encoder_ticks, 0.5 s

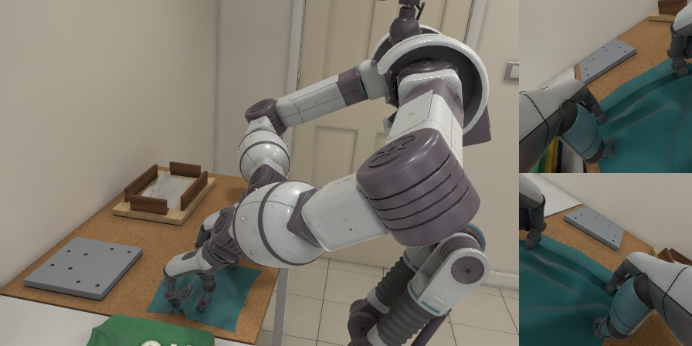R joints 83 9 -102 112 24 -95 109, 496 204 20, 0 6 -100, 100 -4 0, 35, tips 21 20 153, 22 96 154, 9 54 93. L joints 96 85 -115 125 24 -37 74, 508 402 20, 0 -5 -100, -100 4 0, 20, tips 22 -31 152, 22 -90 154, 9 -54 91. Torso joints 503. Base. Camera 209 1259 697, 17 -92 -36, -98 -20 6
2993,2155,892,3320,2315,964,3288,35,21,20,153,22,96,154,9,54,93,3139,3020,738,3465,2316,1627,2887,20,22,-31,152,22,-90,154,9,-54,91,503,0,0,2048

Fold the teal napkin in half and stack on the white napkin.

2991,2155,893,3318,2321,966,3286,33,21,19,154,22,91,154,9,54,93,3139,3018,737,3463,2323,1626,2882,0,23,-50,149,25,-69,150,9,-54,83,502,0,0,2048
